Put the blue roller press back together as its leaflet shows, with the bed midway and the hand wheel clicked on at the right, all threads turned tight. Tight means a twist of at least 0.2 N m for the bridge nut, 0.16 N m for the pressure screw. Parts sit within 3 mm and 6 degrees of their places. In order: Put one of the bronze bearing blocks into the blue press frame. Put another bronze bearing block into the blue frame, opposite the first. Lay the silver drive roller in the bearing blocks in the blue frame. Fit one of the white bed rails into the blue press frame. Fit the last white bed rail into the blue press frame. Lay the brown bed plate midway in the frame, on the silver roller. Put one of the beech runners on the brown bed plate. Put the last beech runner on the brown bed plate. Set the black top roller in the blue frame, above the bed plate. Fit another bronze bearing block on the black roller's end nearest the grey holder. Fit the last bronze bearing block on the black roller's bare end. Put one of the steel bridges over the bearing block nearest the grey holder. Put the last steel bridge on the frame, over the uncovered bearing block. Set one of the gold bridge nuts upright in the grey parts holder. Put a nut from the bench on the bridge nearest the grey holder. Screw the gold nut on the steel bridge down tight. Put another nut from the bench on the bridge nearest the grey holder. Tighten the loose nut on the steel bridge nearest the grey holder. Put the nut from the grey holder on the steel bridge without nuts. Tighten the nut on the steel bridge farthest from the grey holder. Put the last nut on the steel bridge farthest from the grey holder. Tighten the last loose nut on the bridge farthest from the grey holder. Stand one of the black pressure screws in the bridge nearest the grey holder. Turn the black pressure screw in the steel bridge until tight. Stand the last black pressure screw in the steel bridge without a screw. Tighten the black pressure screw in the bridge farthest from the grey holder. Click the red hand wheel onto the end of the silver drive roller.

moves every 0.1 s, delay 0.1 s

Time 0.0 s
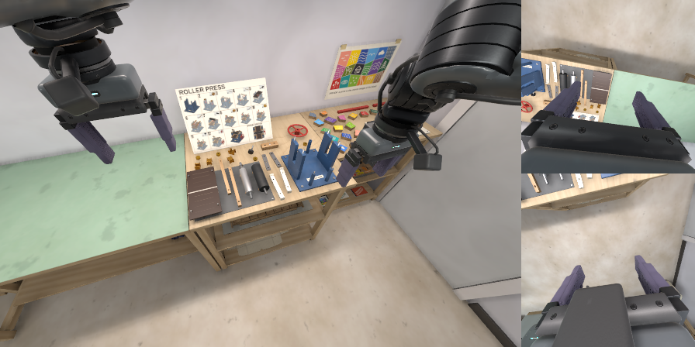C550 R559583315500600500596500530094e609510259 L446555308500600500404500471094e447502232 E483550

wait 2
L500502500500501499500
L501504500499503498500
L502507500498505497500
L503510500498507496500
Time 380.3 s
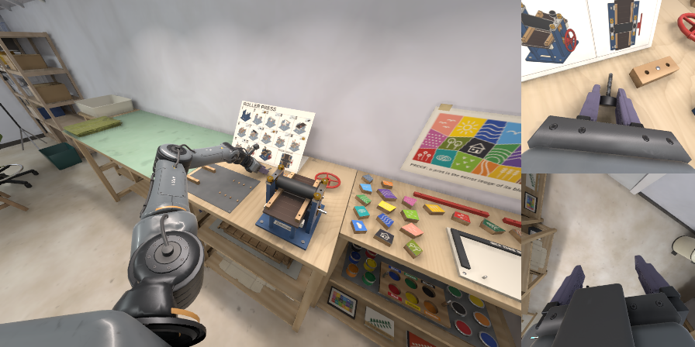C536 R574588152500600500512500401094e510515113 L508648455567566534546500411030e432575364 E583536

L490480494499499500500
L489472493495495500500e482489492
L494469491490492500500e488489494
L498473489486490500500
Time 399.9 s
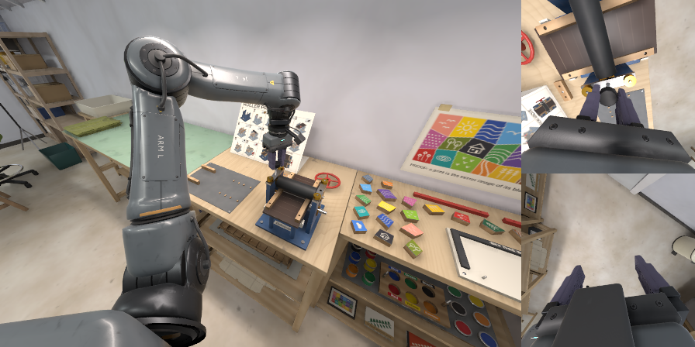C536 R574588152500600500512500401094e510515113 L514595387500600500411500455036e454513340 E583536

hold
hold
L500500499500500500500
hold
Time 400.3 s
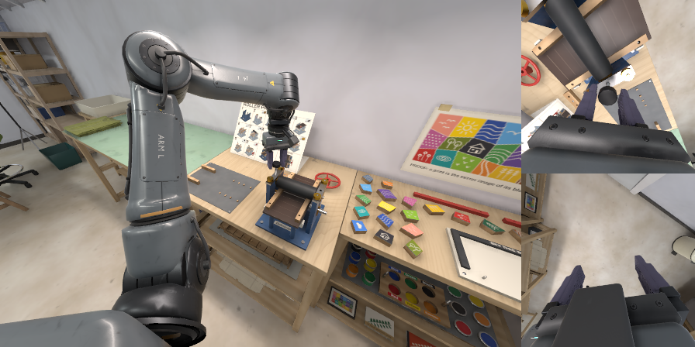C536 R574588152500600500512500401094e510515113 L514595387500600500404500472039e455511338 E583536

hold
hold
L500500500500477500500
L500500500500453500500e495512513
L500500500500446500500
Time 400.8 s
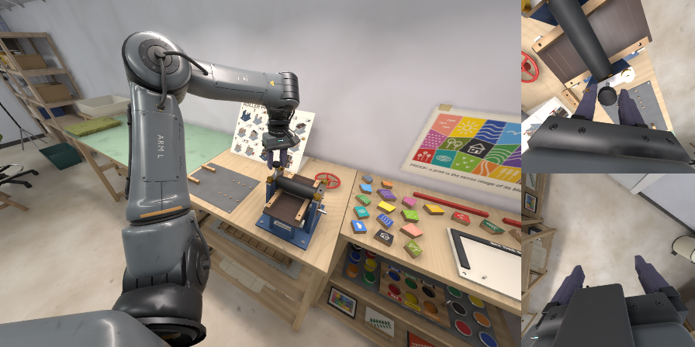C536 R574588152500600500512500401094e510515113 L514595387500600500409500459039e454512339 E583536

L500500501500446500500
L500500501500446500500e498507507
L500500500500445500500e499504503
L501500500500445500500e500500500
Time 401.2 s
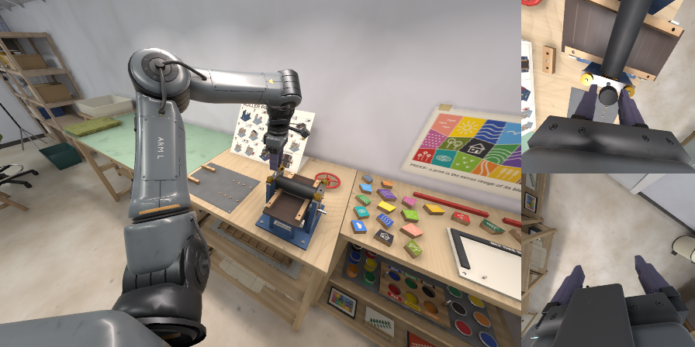C536 R574588152500600500512500401094e510515113 L514595387500600500469500405039e452517344 E583536

L500500500500446500500e500499500
L500500500500446500500e500499499
L500501500500446500500e500499498
L500500500500446500500e499500500
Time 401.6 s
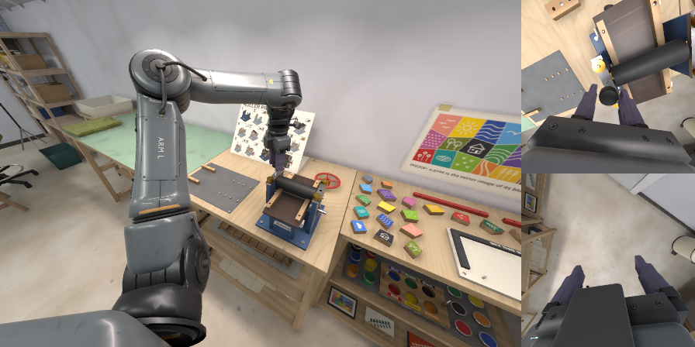C536 R574589152500600500512500401094e510515113 L514595387500600500550500414039e452517344 E583536

L500500500500445500500e499501501
L500500500500445500500e499502501
L500500500500446500500e500499499
L500500500500446500500e500499499
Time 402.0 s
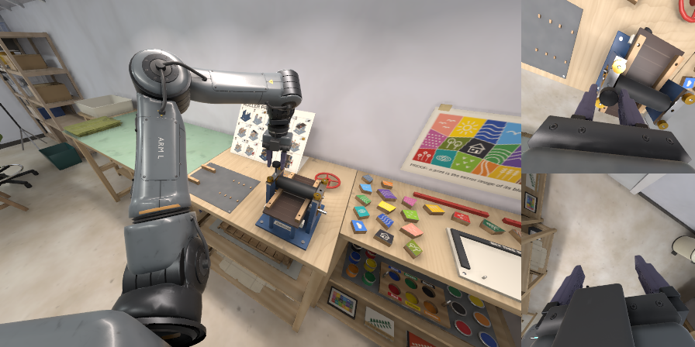C536 R574588152500600500512500401094e510515113 L514595387500600500598500480039e452517344 E583536

L500500500500445500500e500499499
L500500500500445500500e500499499
L500500500500445500500e500500500
L500500500500446500500e500499499
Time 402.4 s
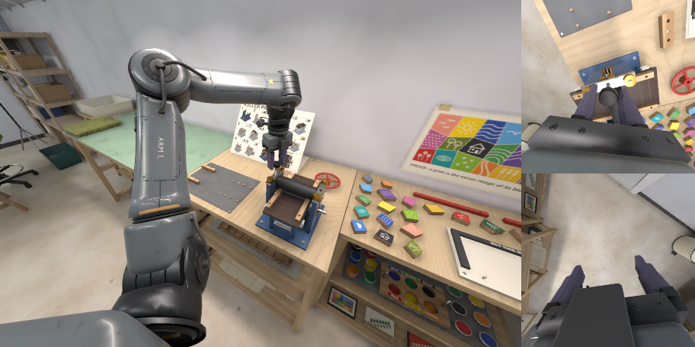C536 R574588152500600500512500401094e510515113 L514595387500600500581500559039e452517344 E583536

L500500500500446500500e499502501
L500500500500445500500e500501501
L501500500500445500500e500500500
L500500500500446500500e500499499
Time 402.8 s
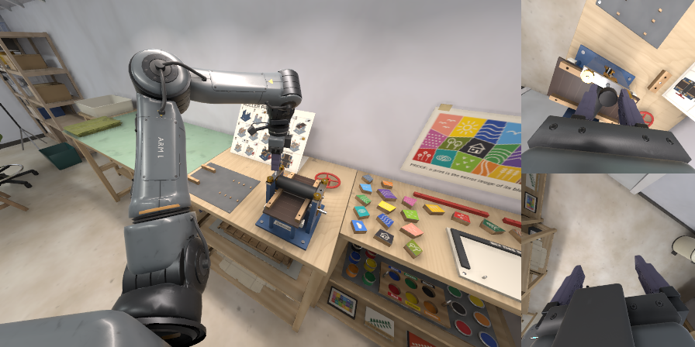C536 R574588152500600500512500401094e510515113 L514595387500600500510500599039e452517344 E583536

L500500500500446500500e500499499
L500500500500446500500e499501500
L500500500500445499483e498503502
L500500500500445499500e498504503
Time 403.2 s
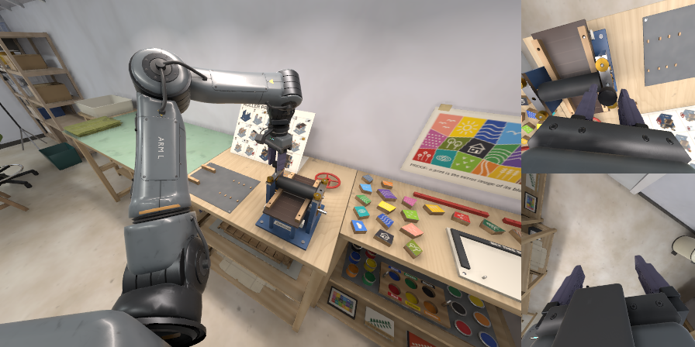C536 R574588152500600500512500401094e510515113 L514595387500600500433500575039e453517344 E583536

L500500500500449500500e500500501
L500501500500469500500
L499501500500493500500
L499502500500522500500
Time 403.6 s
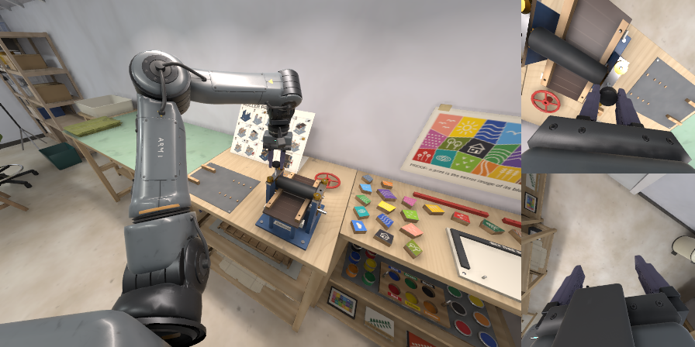C536 R574588152500600500512500401094e510515113 L514595387500600500401500515030e452518345 E583536

L500502500500544500500
L500502500500554500500
L499502500500556500500
L499501500500556501500e502498498
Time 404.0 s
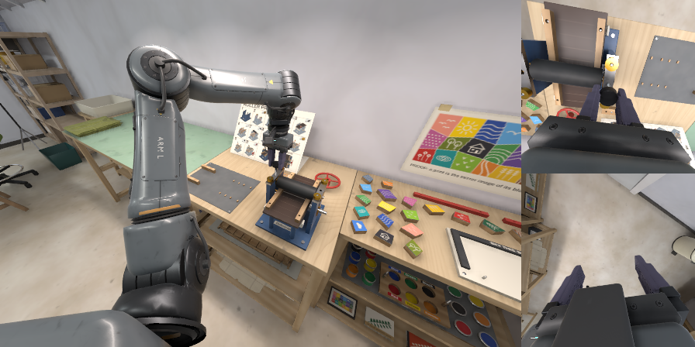C536 R574589152500600500512500401094e510515113 L514595387500600500423500564030e453515342 E583536

L499501500500555501500
L499501500500555500500e500501501
L499501500501556500500e499501501
L499501500500556500500e500500500
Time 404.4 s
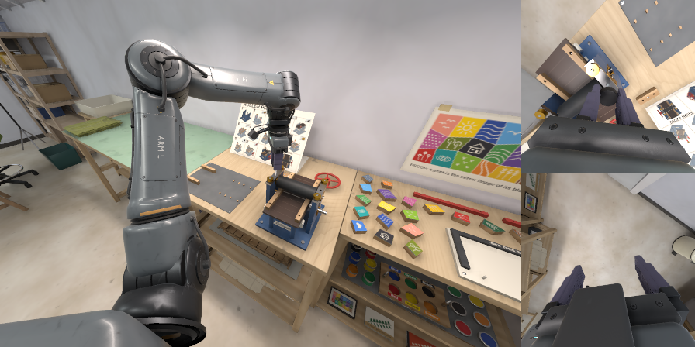C536 R574588152500600500512500401094e510515113 L514595387500600500495500600030e453514341 E583536

L500501500500555500500e500501501
L500501500501555500500e500501501
L499501500501554500500e499501501
L499501500501554500500e499502502
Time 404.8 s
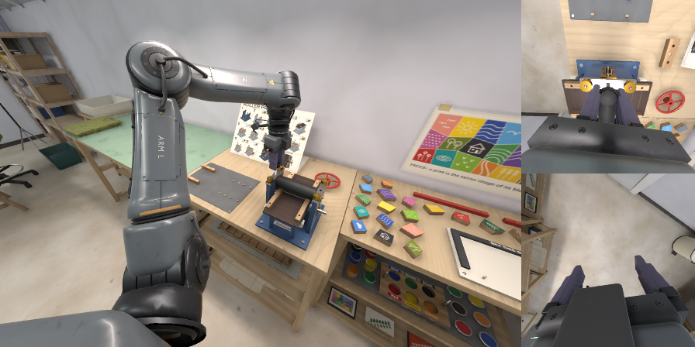C536 R574588152500600500512500401094e510515113 L514595387500600500579500562030e454514341 E583536

L499501500501555500500e499500500
L500501500500555500500e499501501
L500501500500554500500e499500501
L499501500500554500500e499500500
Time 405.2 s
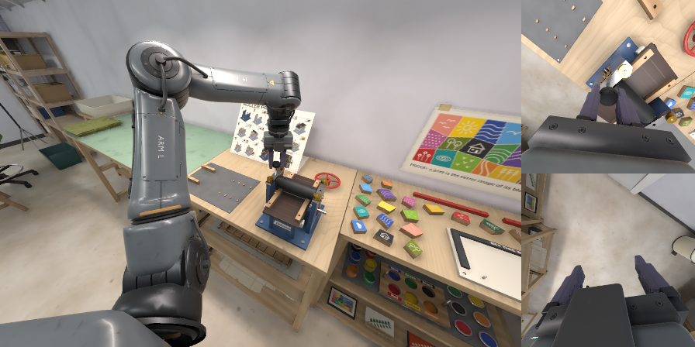C536 R574588152500600500512500401094e510515113 L514595387500600500600500493030e454515341 E583536

L499501500500555500500e499501501
L499500500500555500500e500500499
L499500500500554500500e499501500
L499500500500554500500e500500500
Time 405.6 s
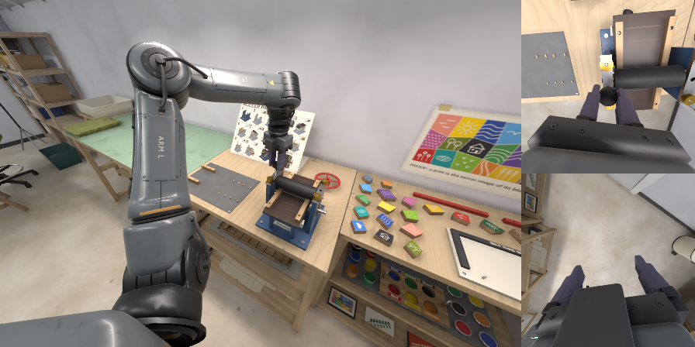C536 R574588152500600500512500401094e510515113 L514595387500600500562500421030e453514341 E583536

L499500500500554500500e500500500
L499500500500555500500e499500501
L499500500500555500500e500499499
L499500500500554500500e500500500
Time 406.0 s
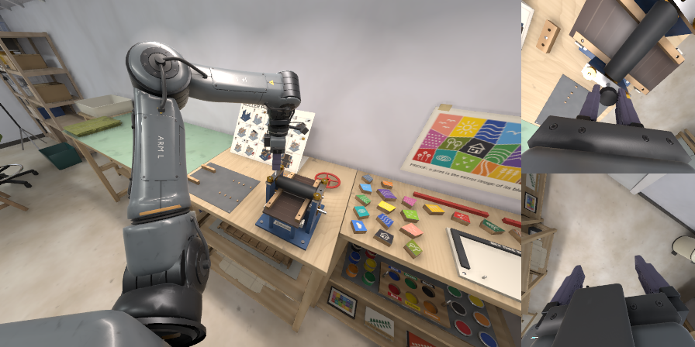C536 R574588152500600500512500401094e510515113 L514595387500600500483500401030e453515342 E583536

L499500500500554500510
L499500500500555500509e504492492
L499500500501551500500
L499500500501531500500
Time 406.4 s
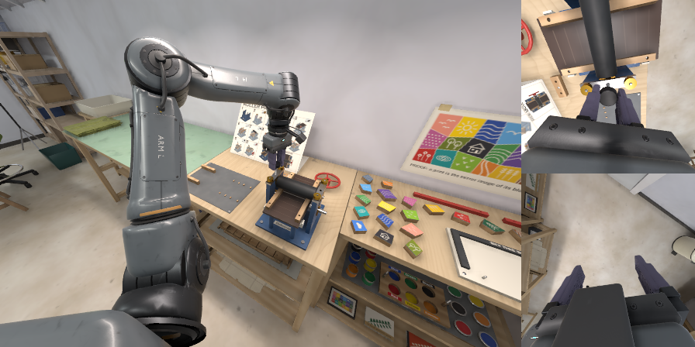C536 R574588152500600500512500401094e510515113 L514595387500600500415500447030e454513340 E583536

L500499500500511500500
hold
hold
hold
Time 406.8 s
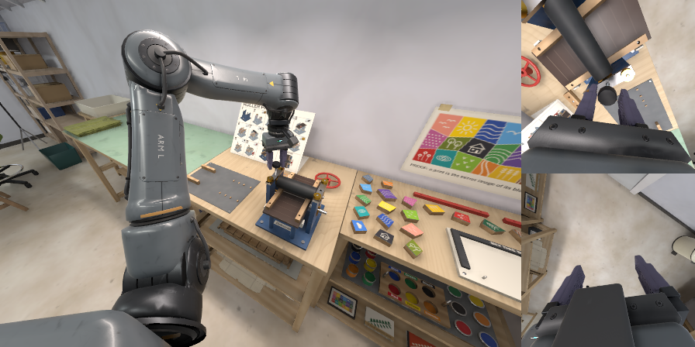C536 R574588152500600500512500401094e510515113 L514595387500600500404500472039e455511338 E583536

hold
L501500500500476500500
L501500500500453500500
L500500500500446500500
L499500500500446500500
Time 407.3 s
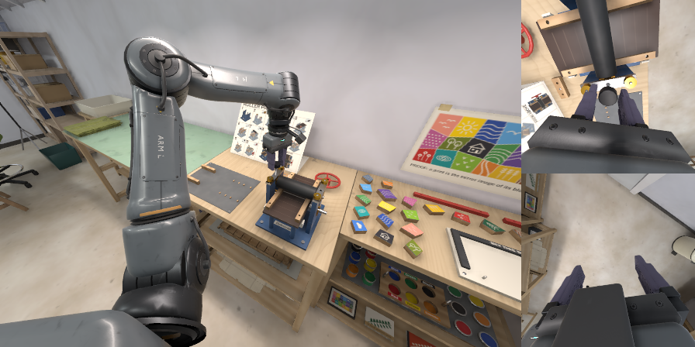C536 R574588152500600500512500401094e510515113 L514595387500600500426500433039e454513340 E583536

L500500500500446500500
L501500500500446500500e499506506
L500501500500445500500e501500500
L500501500500445500500e500500500
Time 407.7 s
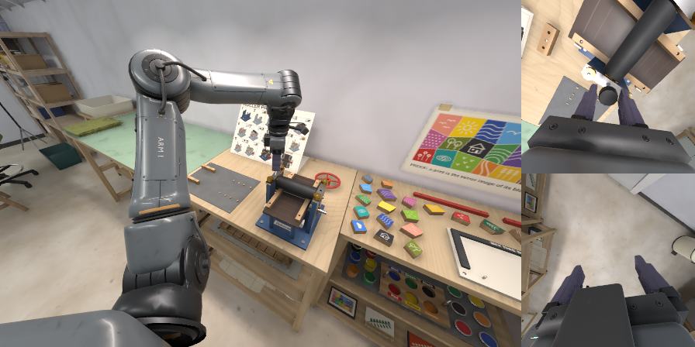C536 R574588152500600500512500401094e510515113 L514595387500600500500500400039e452517344 E583536

L500500500500446500500e500501501
L500500500500446500500e499501501
L500500500500446500500e500499499
L500500500500445500500e500500499
